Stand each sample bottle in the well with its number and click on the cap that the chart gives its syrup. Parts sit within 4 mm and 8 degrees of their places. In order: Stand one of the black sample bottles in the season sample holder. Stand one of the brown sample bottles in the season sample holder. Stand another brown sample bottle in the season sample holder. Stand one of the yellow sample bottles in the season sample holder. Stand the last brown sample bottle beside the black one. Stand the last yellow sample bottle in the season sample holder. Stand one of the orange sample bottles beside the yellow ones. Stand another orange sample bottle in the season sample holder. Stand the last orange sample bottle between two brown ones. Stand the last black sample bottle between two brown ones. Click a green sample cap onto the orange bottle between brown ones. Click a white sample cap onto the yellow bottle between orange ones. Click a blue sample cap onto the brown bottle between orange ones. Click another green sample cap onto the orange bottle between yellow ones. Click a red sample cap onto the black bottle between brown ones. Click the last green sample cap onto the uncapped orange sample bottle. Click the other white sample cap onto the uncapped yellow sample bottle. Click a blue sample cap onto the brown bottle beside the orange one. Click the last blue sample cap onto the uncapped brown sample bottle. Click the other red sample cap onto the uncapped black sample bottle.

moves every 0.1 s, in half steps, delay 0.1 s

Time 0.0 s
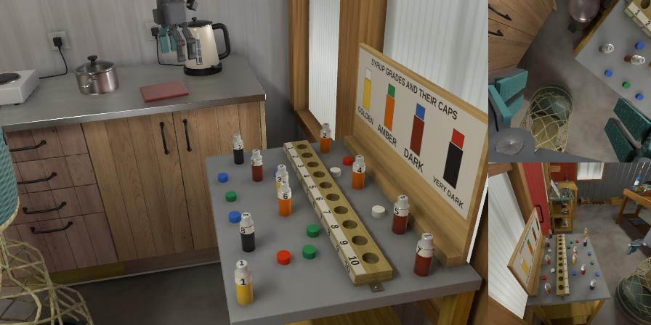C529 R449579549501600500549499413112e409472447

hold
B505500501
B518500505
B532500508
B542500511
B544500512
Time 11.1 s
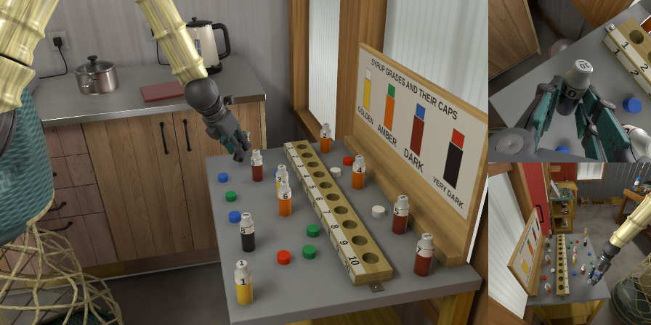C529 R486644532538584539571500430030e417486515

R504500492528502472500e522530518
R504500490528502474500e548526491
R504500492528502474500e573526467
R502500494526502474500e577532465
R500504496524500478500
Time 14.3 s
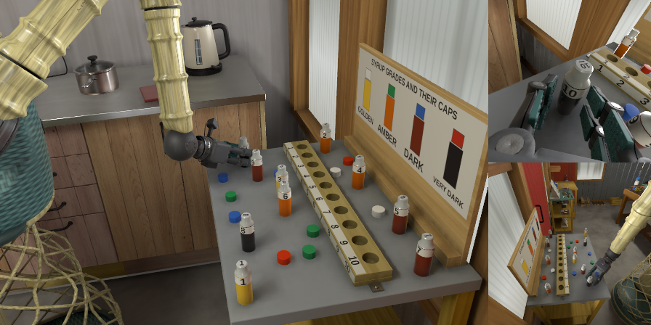C529 R487649530562550561570500428045e440504515

R480458482
R478452478
R482458482
R488472488498500502505
R494482496494500506500
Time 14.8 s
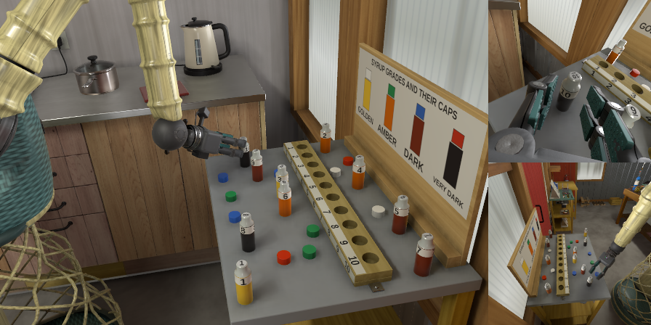C529 R482639525562550560570500428045e433493510

R498486500490498510500
R500480502484498516500
R500476500478500522500
R498472498474500526500
R496470500472498526500
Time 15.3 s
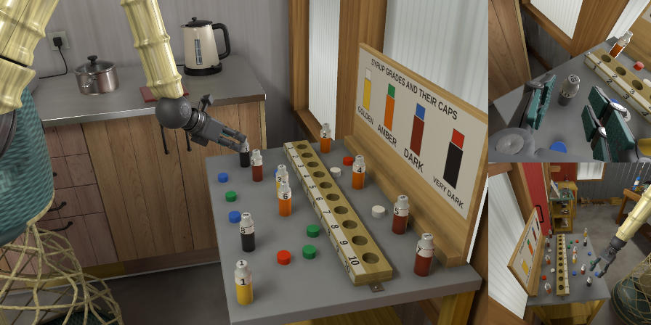C529 R481634525553566553570500429050e422482504

R500472502472498526500
R504474504472498528500
R510478508472498528500
R516482512472500528500
R518488516472500528500
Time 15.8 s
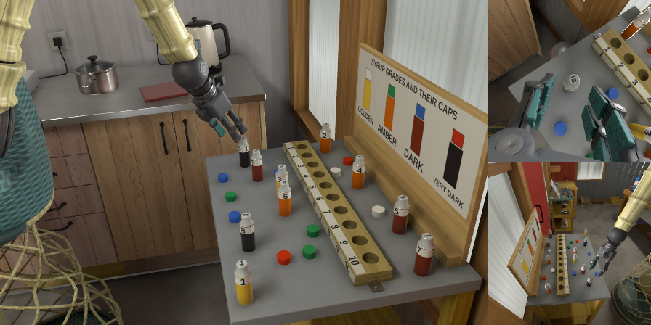C529 R483627526534588533571499430050e418469479

R518494520472498526500
R518500520472498526500
R518502520472498528500
R516504518474500526500
R514506516480500522500
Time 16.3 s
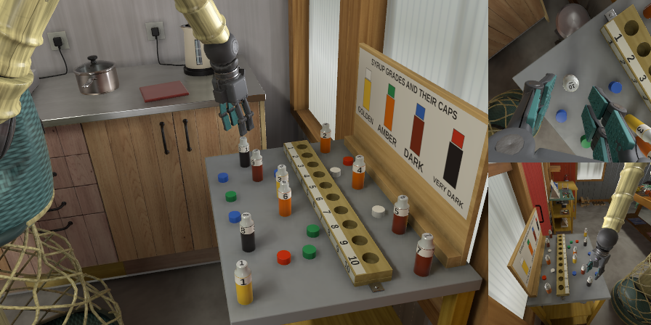C529 R489626531507599507572500430050e442481457

R506510510486498514500
R500514502492498508500
R498510500
hold
hold
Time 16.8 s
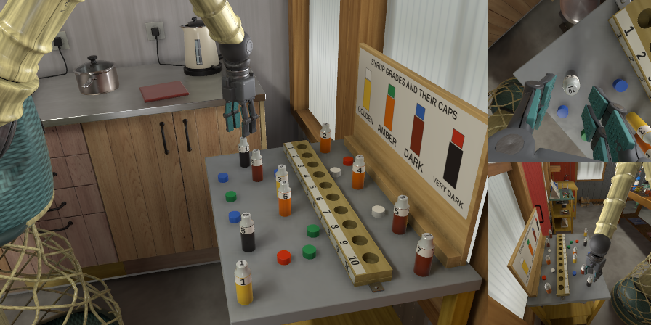C529 R489628532500600500572500431050e447486459

R498502500
R502518500
R504538500e518520514
R504552502e524526522
R502556502e522526528
